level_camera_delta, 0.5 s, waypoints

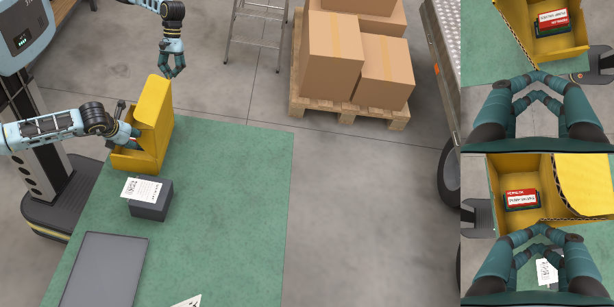R -257 956 799, 25 88 41, 95 -13 -29, 0, tips 18 0 128, 19 7 130, -19 5 130, -19 -4 129. L -161 955 1116, -3 87 -48, -95 13 28, 0, tips 18 4 129, 19 -3 128, -19 -4 128, -19 5 129. Base. Camera 1135, 4 78 62, 100 -6 0

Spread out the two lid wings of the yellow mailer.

R515503548514498495500t500520487i500465474m500466475r500532476 L486503451486502505500t501474483i500534471m500535473r500464472 B500500500
